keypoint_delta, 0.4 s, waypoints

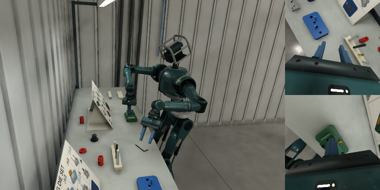R -69 745 1575, 0 100 -1, -99 1 14, 0. L 53 638 1004, -29 77 -56, -88 2 48, 44. Base. Camera 817, 2 35 94, 100 -6 0

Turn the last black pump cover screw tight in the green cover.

R500506502493500485508500521 L500500500 B500500500
